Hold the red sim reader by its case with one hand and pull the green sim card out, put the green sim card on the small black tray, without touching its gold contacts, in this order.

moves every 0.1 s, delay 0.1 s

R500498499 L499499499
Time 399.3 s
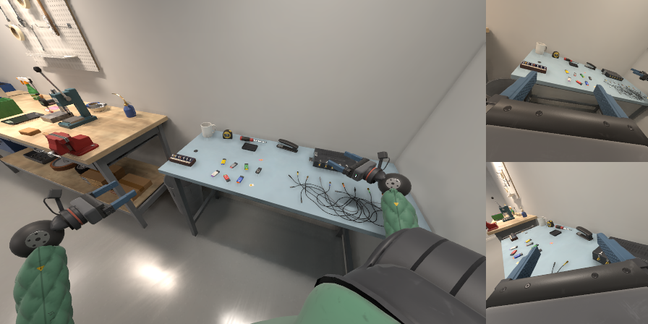C539 R607611397448507585585498552110e621673244 L397608347549507587587488452110e403684208

R499499499
Re497496499 L499500498e503496498
Re494492497 L500500498e506491495
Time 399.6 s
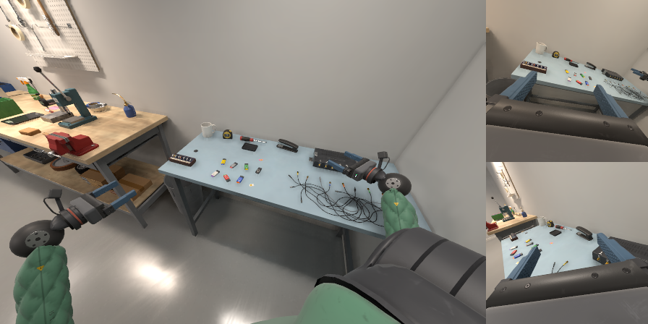C539 R607611397448507585585498552110e621673244 L397608347549507587587488452110e403684209

Re492488495 Le508487492
Re491487495 Le508485492
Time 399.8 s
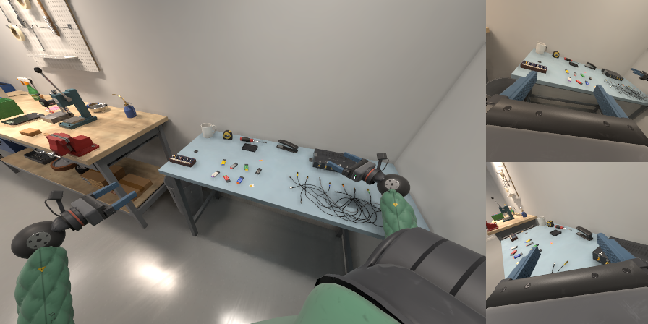C539 R607613397448507585585498552110e620673243 L397610347549508587587488452110e404684207

Re492486495 Le508485492
Re493488496 L499499499e507486494
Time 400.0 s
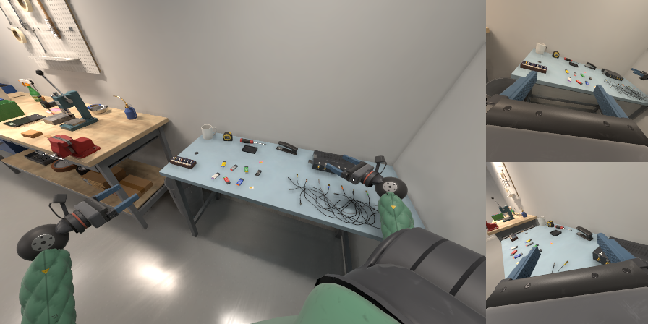C539 R607616397448507585585498552110e618674242 L397614347549507587587488452110e406685205

R500498499e495490497 L499498499e505489496
Re497493499 Le503493498
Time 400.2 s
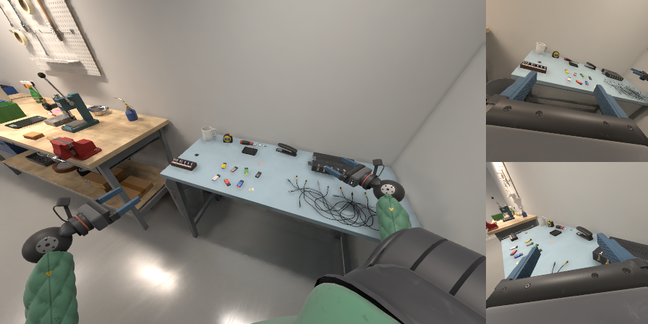C539 R607620397448507585585498552110e616675241 L397617347549507587587488452110e407686204

hold
hold
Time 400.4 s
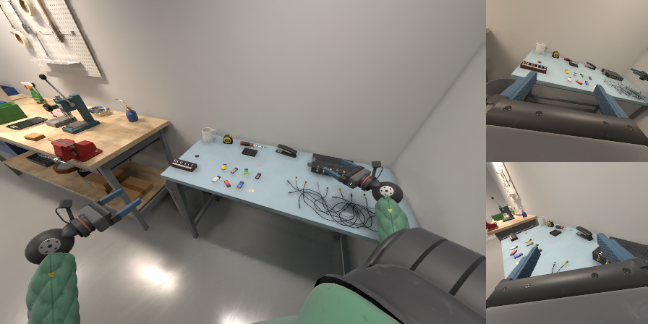C539 R607622397448507585585498552110e615675240 L397619347549507587587488452110e408686203

R487499502500495498460 L505500502496499500460
R474500506500490496460 L512502506491498501460
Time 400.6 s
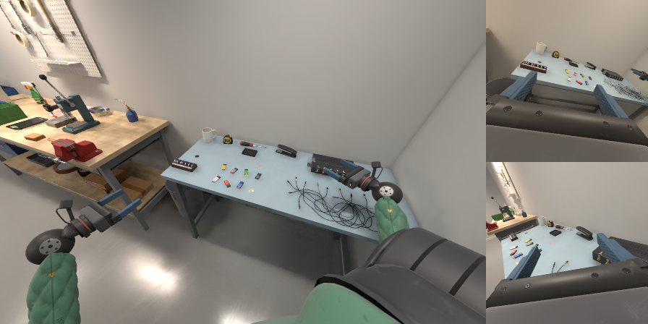C539 R607622397448507585585498552110e615675240 L397619347549507587587488452110e408686203

R462503510499486495460 L519505510487496501460
R454504513499483494460 L523507512484495501460
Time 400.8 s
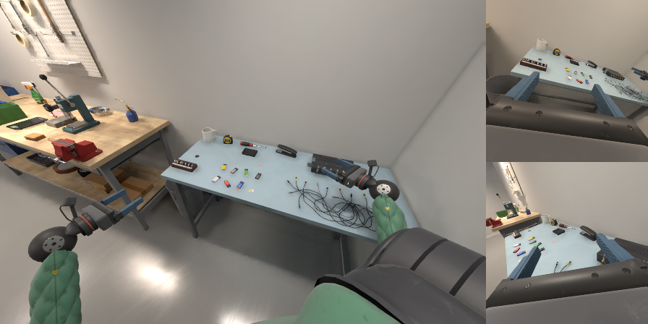C539 R602622398442509581581496558097e618675243 L399620349547513587588486454091e407685204

R450504513499481493460 L526507513483495502466e499499527
R451504512499482493474 L526508514483495503500e501498531
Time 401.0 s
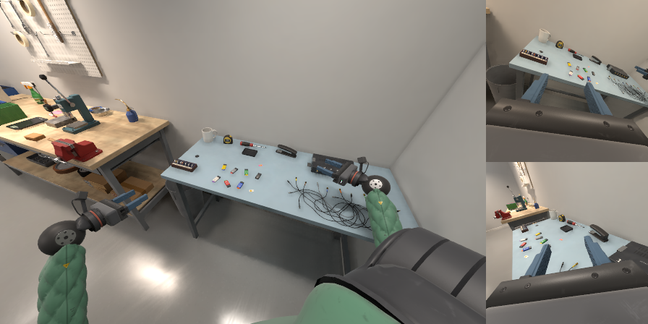C539 R592624401433512574573493567057e621673248 L404621351544523587589481460066e406685208

R451505511499482493500 L528508514483495503500e502498534
R451505511499481493500 L529508514483494503500e503497537
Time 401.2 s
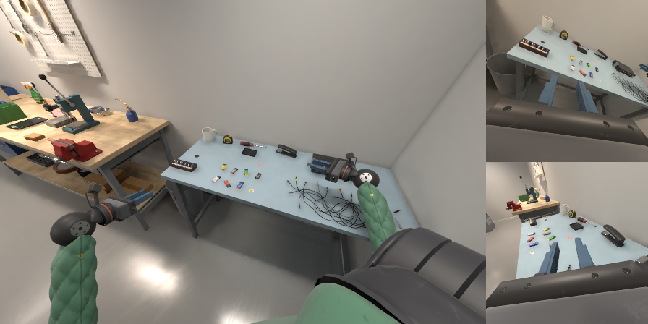C539 R582625404425516564563490577031e625671255 L410624354540535585591478465037e406685213

R451505511499481492500 L531508516483493504500e506496541
R452506511498481492500 L532508517484493505500e508495543
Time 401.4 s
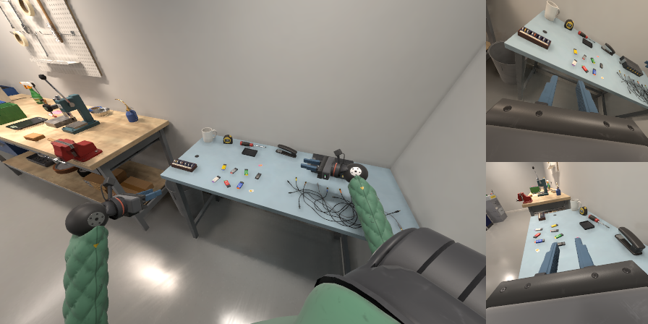C539 R574626406420519556555488583031e628669263 L414625357537543582593477470037e407685220

R452506510498481493500 L535509518484493505500e512494544
R453506510499482493500e502487552 L536510519485493506500e511492545
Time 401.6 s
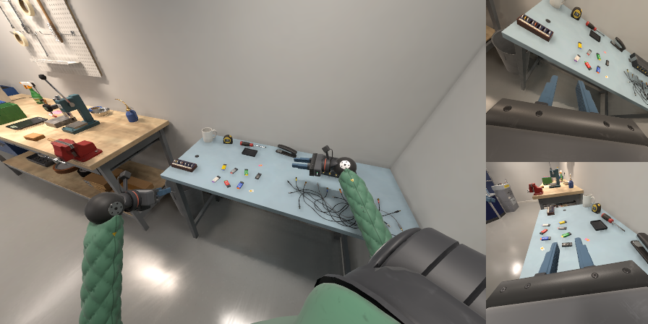C539 R561629409413526541539486591031e631666273 L423628362530557577595477480037e409684229

R453506509499482493500e498487553 L539510521486493506500e490485543
R454508509499481493500e495486555 L539511522488492507500e469478543
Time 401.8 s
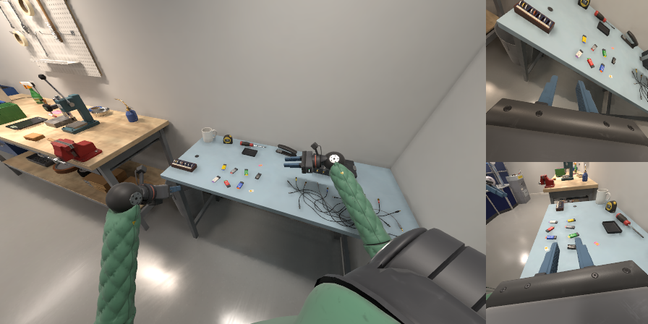C539 R551630411409530529526485596031e632663283 L430630366523566571597479488037e411682237

R453508509499481493500e491485556 L539511523490491507500e462472545
R453508509499481492500e486486556 L540512524492491507500e465468549
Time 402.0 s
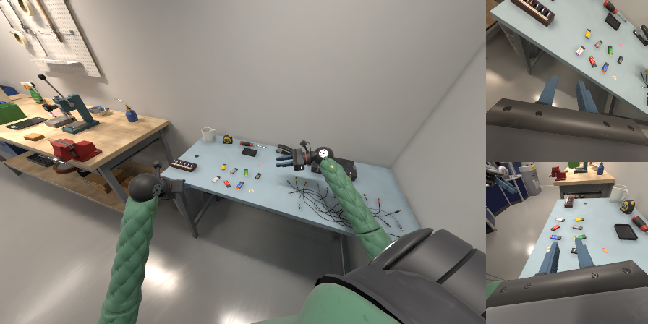C539 R541633413408535516512485598031e631660294 L439633371516573566598483496037e405678245

R455509508499482492500 L539513524494491507500e471466550
R455510508499482493500 L539513525496490507500e473460553
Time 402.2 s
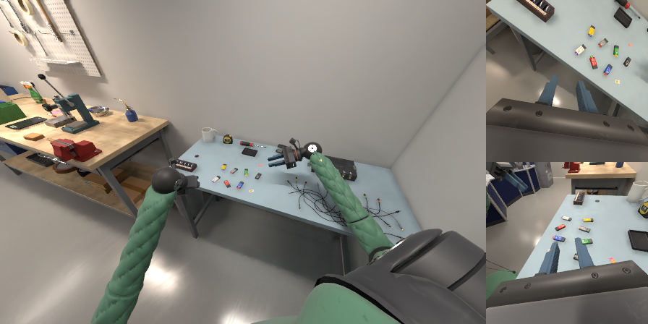C539 R532635415408540503497486599031e629657305 L447636376507578562599488504037e398672255

R457511507499482493500 L538513525498490506500e469451556
R458511507499482493500 L536513525501490505500e470443559
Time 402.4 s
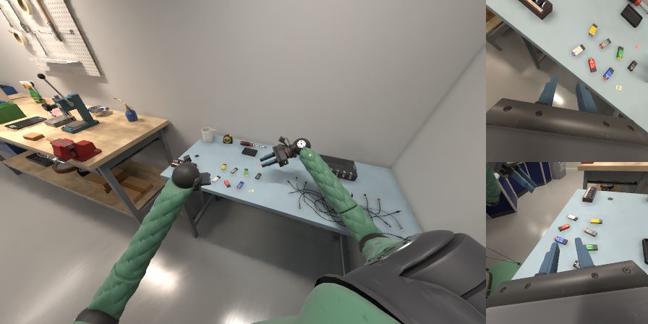C539 R522638417411545491484487598031e624655315 L456639381498580560599494512037e392664265

R458513506499482493500 L534515526503490505500e476439559
R460514504499483494500 L532516526504490504500e489440557
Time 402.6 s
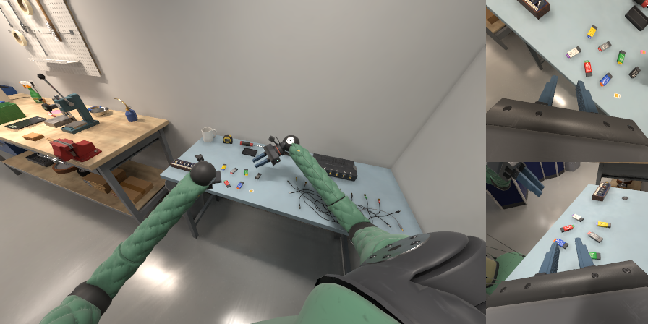C539 R513640418415549478470490595031e618652325 L463642387489579560598499519037e385652277

R461517502500483494500 L530519526506489504500e498438557
R462521501500483493500 L528523527508488503500e507437556
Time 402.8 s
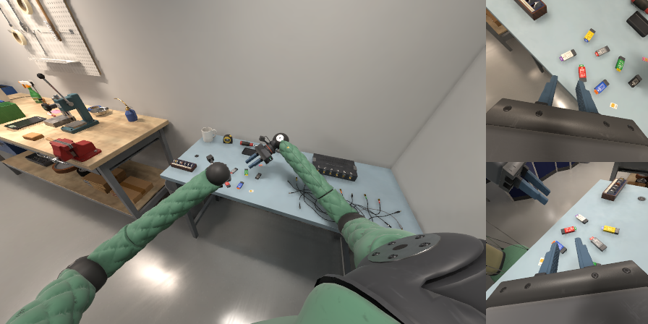C539 R505644419421552467457492590031e610650333 L470646393481577561596502527037e383639289

R466522499499484493500 L520524526509489502500e512443549
R472522496499486494500e467491526 L512523522508490501500e514452539
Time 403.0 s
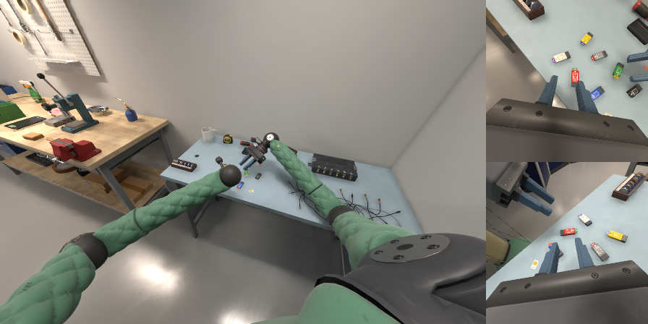C539 R497649420429556458446495584031e602649339 L476651399473572563593503536037e383626300

R481519494500489496500e484487521 L505518514507493501500e512467526
R490513494501493497500e493487516 L500511507505496500500e509478516
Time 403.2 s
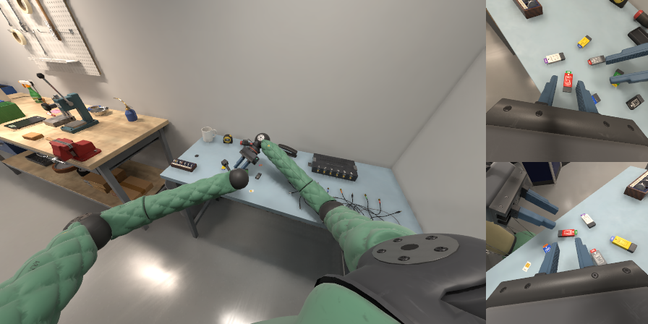C539 R491654419436558449437498577031e596647344 L479657404467568566590502544037e386615308

R496507495501496498500 L499506502503498500500e506489509
L499501500e505497504
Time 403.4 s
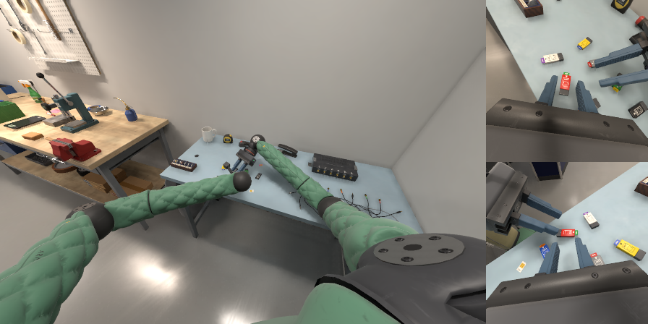C539 R488657418441559446432499573031e596644347 L479660405464565567588501547037e387610311

R499499498 Le504501501
hold
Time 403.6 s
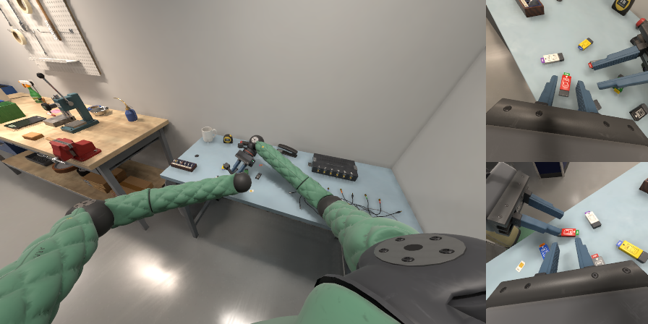C539 R488658417442560445431500572031e595644347 L479660406463564568588500548037e387609313

hold
L499499499
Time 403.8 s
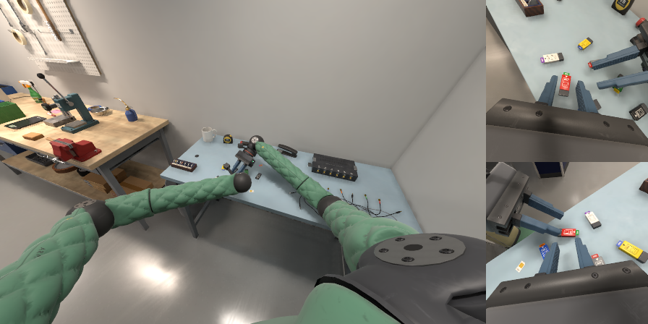C539 R488659418442560445431500573031e595644347 L479661406463564568588500547037e387609313

hold
R499497498 L499497498
hold
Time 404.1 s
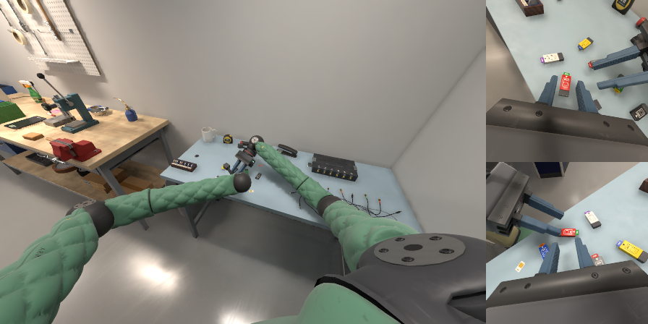C539 R488659417442560445431500573031e595644347 L479661406463564568588500547037e387609312

R500497498
hold
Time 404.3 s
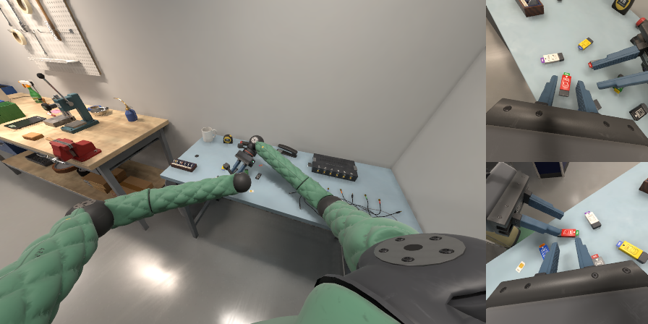C539 R488658417442560445431500573031e595644347 L479661406463564568588500547037e387609312

hold
L499507501e504494505
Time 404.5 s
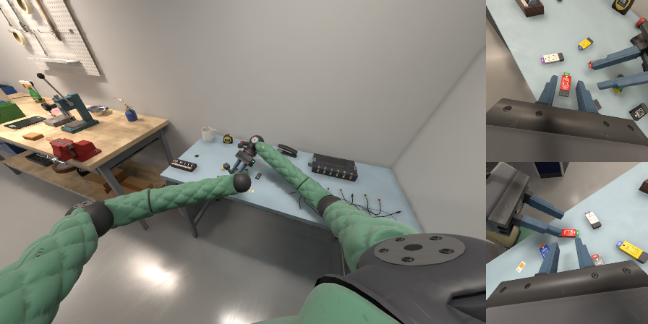C539 R488658417442560445431500573031e595644347 L479661406463564568588500547037e387609312

L498514504e506488509
L497515505e506488509
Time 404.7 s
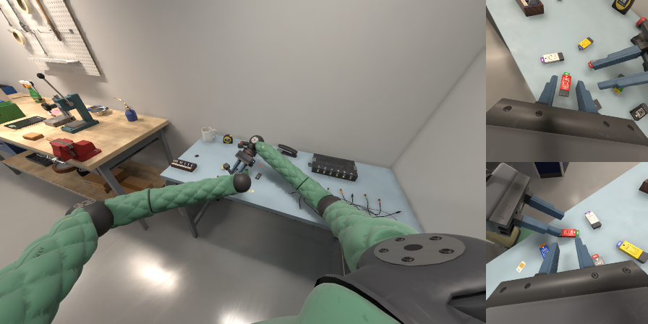C539 R488658417442560445431500573031e595644347 L479661406464564568588500547037e387608313

L498512504e506491507
L499508502e506492506
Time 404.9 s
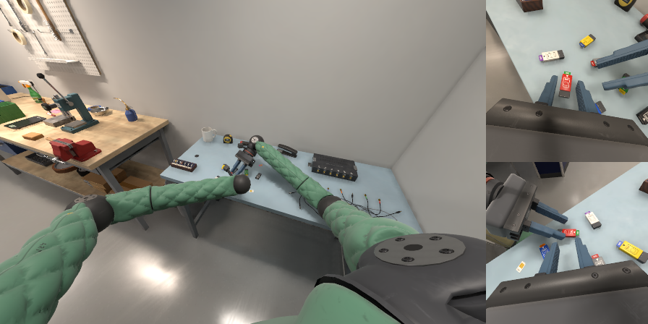C539 R488658417442560445431500573031e595644347 L478665408463564568588500548037e388605315

L499503500e505492506
L499500499e504495504
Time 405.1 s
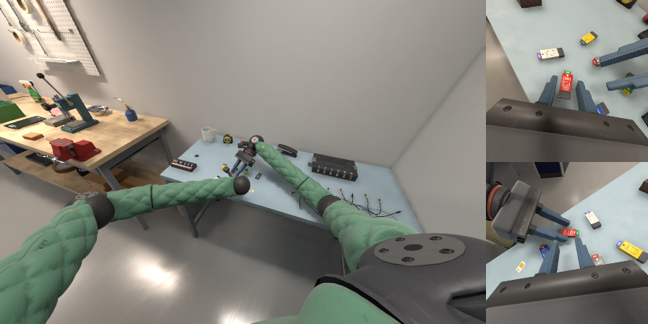C539 R488658417442560445431500573031e595644347 L478668408463564568588500547037e388603316

hold
hold
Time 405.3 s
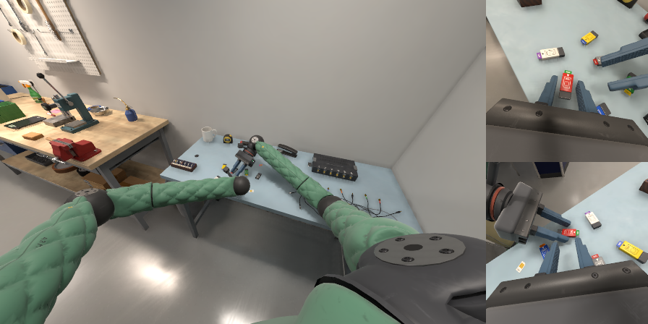C539 R488658417442560445431500573031e595644347 L478668409463564568588500547037e388601317

L500499498500499500500
hold
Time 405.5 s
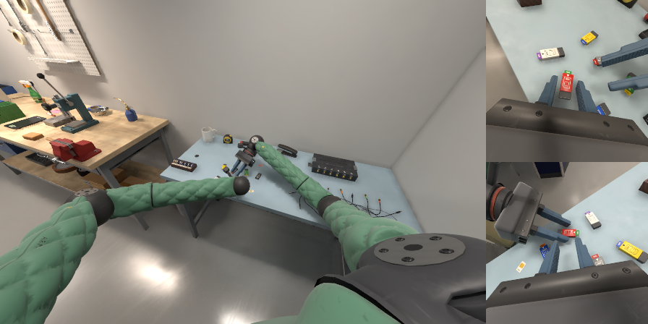C539 R488658417442560445431500573031e595644347 L478668409463564568588500547037e388601317

L500498499
hold
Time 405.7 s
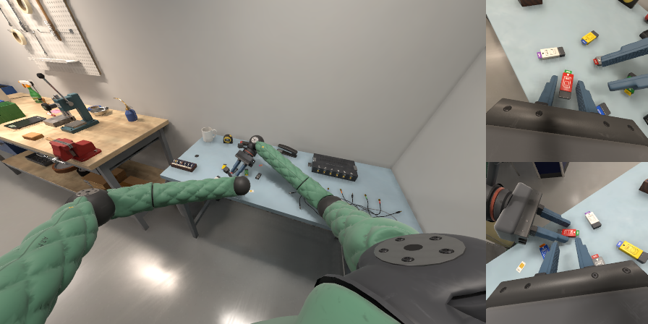C539 R488658417442560445431500573031e595644347 L478668409463564567588500548037e389601317

hold
L499498498500500500464
hold
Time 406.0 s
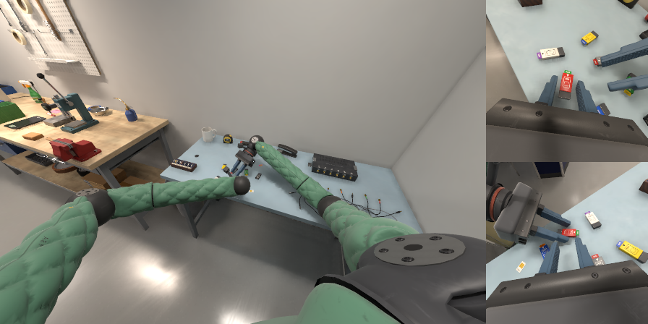C539 R488658417442560445431500573031e595644347 L478668409463564567588500548037e389601317

hold
L500499499
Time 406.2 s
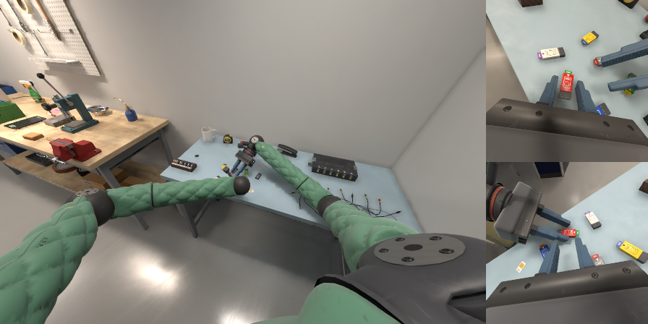C539 R488658417442560445431500573031e595644347 L478668409463564567588501548024e389601317

hold
hold
hold
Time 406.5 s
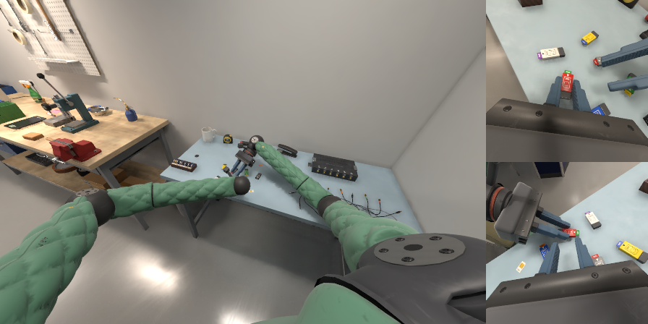C539 R488658417442560445431500573031e595644347 L478668409463564567588501548021e389601317

hold
L500494499e503494504
L500489499500501500500e501486506
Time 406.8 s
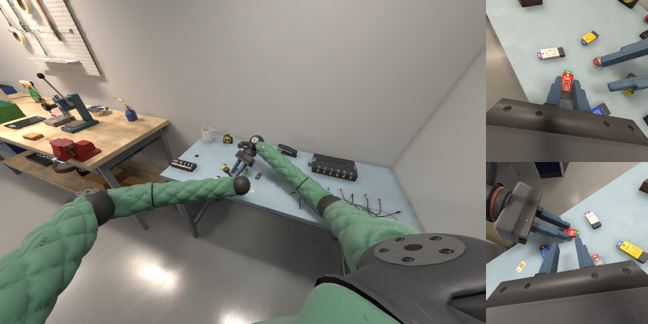C539 R488658417442560445431500573031e595644347 L478668409463564567588501548021e389601317

L500486499500504500500e498475508
L500488499500508499500e495465509
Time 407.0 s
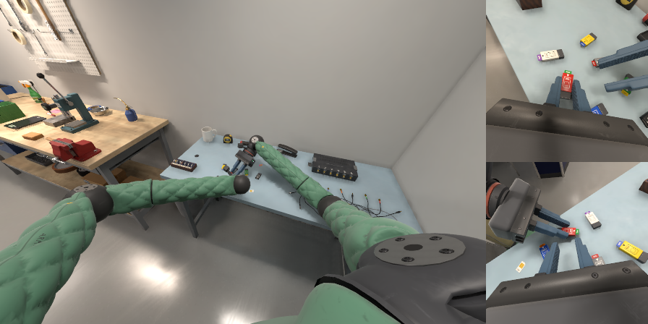C539 R488658417442560445431500573031e595644347 L478666409464564568588501547021e389598318

L499491499500514500500e491462507
L500494498500518500500e484474499
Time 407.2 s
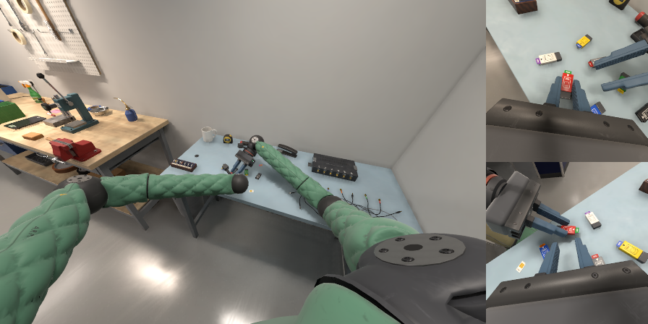C539 R488658417442560445431500573031e595644347 L478664409469564570591500541021e387590320

L500497499500520500500e481484494
L500498499500520499500
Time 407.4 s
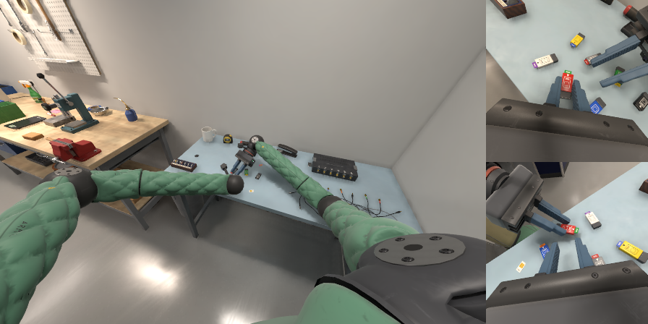C539 R488658417442560445431500573031e595644347 L478663409479564574596500528021e383583320

L501498499500520499500
L501498498500520500500
